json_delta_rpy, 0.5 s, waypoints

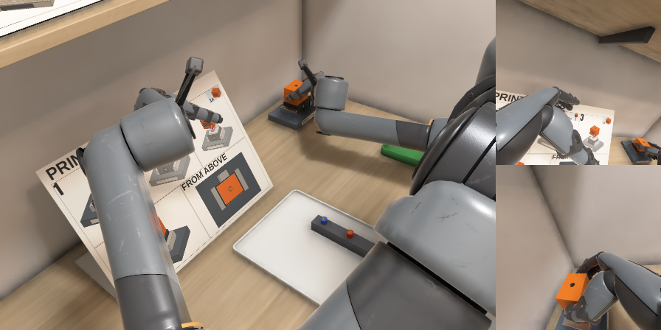R 658 -376 80, 82 -1 -58, -1 -100 0, 50, tips 17 14 123, 27 80 124, 6 80 125, -13 40 64. L 558 106 308, 16 -81 -56, -99 -16 -5, 96, tips 17 13 122, 29 -106 123, 6 -107 125, -18 -107 121. Base. Camera 56 504 684, 53 -57 -63, -77 -63 -7

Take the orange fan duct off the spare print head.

{"right": {"position": {"x": -0.3, "y": -0.3, "z": 16.2}, "rotation": {"roll": -0.1, "pitch": 0.1, "yaw": 0.0}, "grip": 0.37, "thumb": {"thumb_x": 3.0, "thumb_y": 37.0, "thumb_z": -10.0}, "index": {"index_x": -2.0, "index_y": -21.0, "index_z": -4.0}, "middle": {"middle_x": 0.0, "middle_y": -20.0, "middle_z": -6.0}, "ring": {"ring_x": 0.0, "ring_y": 0.0, "ring_z": -4.8}}, "left": {"position": {"x": -0.3, "y": -0.1, "z": 0.2}}}
